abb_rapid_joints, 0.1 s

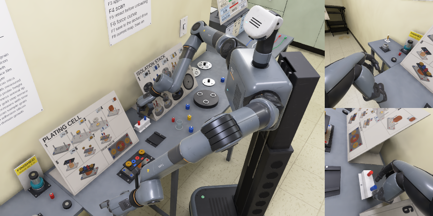R joints 39 81 -78 124 17 -44 82, 505 -236 69, 0 0 -100, 100 9 0, 13, tips 17 26 124, 25 67 125, 6 44 75, -13 40 67. L joints 108 64 -147 98 159 13 30, 636 309 129, 24 -60 -77, -86 -49 12, 23, tips 17 -19 108, 26 -73 109, 6 -44 75, -13 -41 67. Torso joints 754. Base. Camera 505 948 1167, -6 -74 -67, -100 8 0
T_ROB_R: MoveAbsJ [38.9,80.9,-78.1,123.5,17.1,-44.3,82.0], vmax, fine, tool0;
T_ROB_R: g_MoveTo 13.2;
T_ROB_R: Set_thumb [16.9,25.6,123.6];
T_ROB_R: Set_index [25.3,66.8,125.3];
T_ROB_R: Set_middle [5.6,43.9,74.7];
T_ROB_R: Set_ring [-13.1,40.2,67.1];
T_ROB_L: MoveAbsJ [107.7,63.8,-146.8,98.4,159.1,13.2,29.7], vmax, fine, tool0;
T_ROB_L: g_MoveTo 23.2;
T_ROB_L: Set_thumb [17.4,-18.8,107.5];
T_ROB_L: Set_index [26.4,-73.3,109.3];
T_ROB_L: Set_middle [5.6,-43.6,74.6];
T_ROB_L: Set_ring [-13.1,-40.6,66.9];
Set_torso [754.2];
Set_base [0.0,0.0,0.0];

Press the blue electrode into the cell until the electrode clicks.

T_ROB_R: MoveAbsJ [37.4,79.1,-78.2,121.1,15.0,-43.4,82.7], vmax, fine, tool0;
T_ROB_R: g_MoveTo 13.0;
T_ROB_R: Set_thumb [17.0,25.5,123.6];
T_ROB_R: Set_index [25.6,67.0,125.4];
T_ROB_R: Set_middle [5.6,43.7,74.5];
T_ROB_R: Set_ring [-13.1,40.2,67.2];
T_ROB_L: g_MoveTo 23.1;
T_ROB_L: Set_thumb [17.5,-18.7,107.5];
T_ROB_L: Set_index [26.6,-73.3,109.2];
T_ROB_L: Set_middle [5.6,-44.2,74.3];
T_ROB_L: Set_ring [-13.2,-40.6,67.0];
Set_base [0.1,0.0,0.0];
